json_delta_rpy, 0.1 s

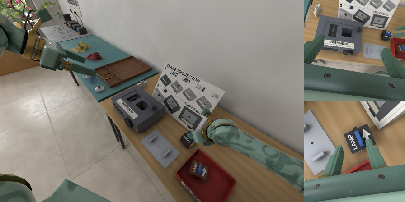R 494 -60 128, 39 31 -87, 63 -78 0, 43. L 418 376 458, 63 -41 -65, -54 -84 1, 110. Base. Camera 126 28 671, 67 24 -70, 34 -94 0

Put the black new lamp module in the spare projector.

{"right": {"position": {"x": 7.3, "y": 3.3, "z": -1.5}, "rotation": {"roll": 0.0, "pitch": -0.2, "yaw": 2.7}}}
